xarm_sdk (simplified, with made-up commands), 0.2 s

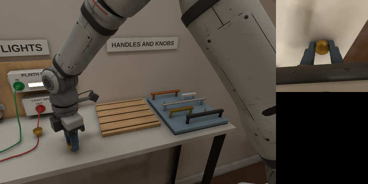R 547 225 22, 0 0 -100, -99 -11 0, 28. Camera 96 317 412, 71 -55 -43, -60 -80 3
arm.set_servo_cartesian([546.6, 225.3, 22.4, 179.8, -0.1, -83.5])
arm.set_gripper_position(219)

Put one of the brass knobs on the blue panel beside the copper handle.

arm.set_servo_cartesian([545.8, 225.4, 28.1, 179.8, -0.1, -83.5])
arm.set_gripper_position(158)
